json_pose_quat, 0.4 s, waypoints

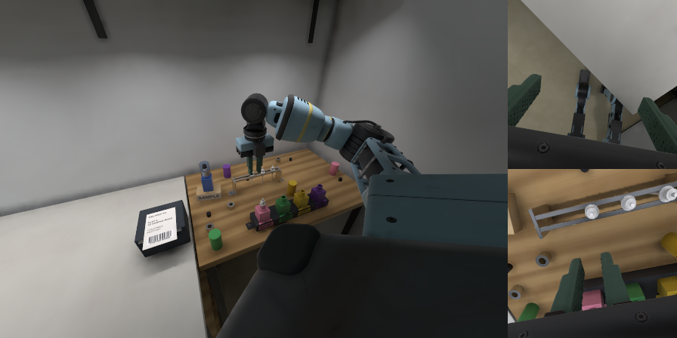R 443 -482 122, 1 0 -100, -56 -83 -1, 21. L 442 134 272, 0 0 -100, 0 -100 0, 110. Head -57 34. Camera 184 -74 457, 45 -69 -57, -84 -54 0
{"right": {"position": [0.443, -0.482, 0.122], "rotation": [0.002, -0.956, 0.293, -0.002], "gripper": 0.021}, "left": {"position": [0.442, 0.134, 0.272], "rotation": [0.000, 1.000, 0.001, 0.000], "gripper": 0.110}, "head": [-1.000, 0.601]}

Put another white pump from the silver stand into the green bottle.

{"right": {"position": [0.476, -0.515, 0.113], "rotation": [0.000, -0.956, 0.292, -0.005]}, "left": {"rotation": [0.000, 1.000, 0.002, 0.000]}, "head": [-0.999, 0.601]}
